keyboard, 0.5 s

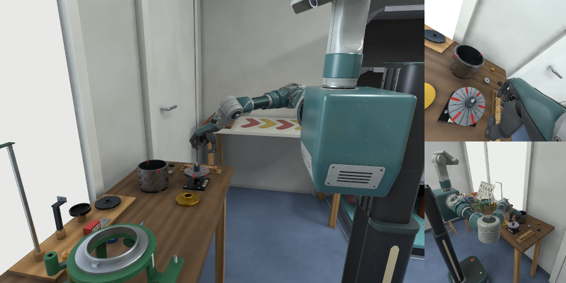R -39 342 968, -6 100 3, -88 -6 46, 28, tips 16 16 108, 17 74 108, 6 43 75, -10 40 66, -21 39 60. Base. Camera 469, 0 29 96, 100 0 0

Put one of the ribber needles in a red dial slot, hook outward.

> d18 w30 i1 q2 j2 x22 thumb 1 9 -1 index 2 -12 0
